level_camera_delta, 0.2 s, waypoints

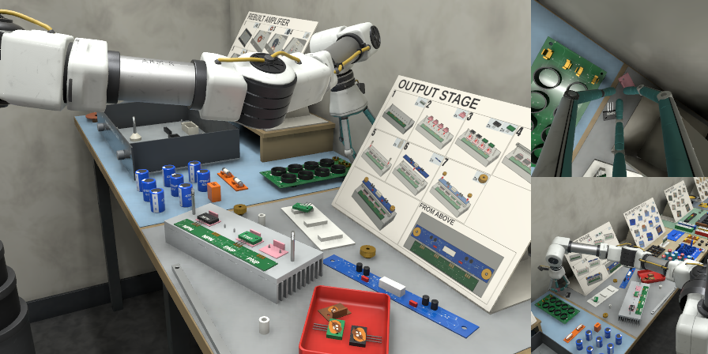R 232 429 1141, 32 95 -1, 45 -17 -88, 18, tips 0 -15 200, 13 8 200, -13 8 199. Base. Camera 1246, 0 36 93, 100 0 0

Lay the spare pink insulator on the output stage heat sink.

R507500502500500499499t500500500i500500500m500500500 B500500500
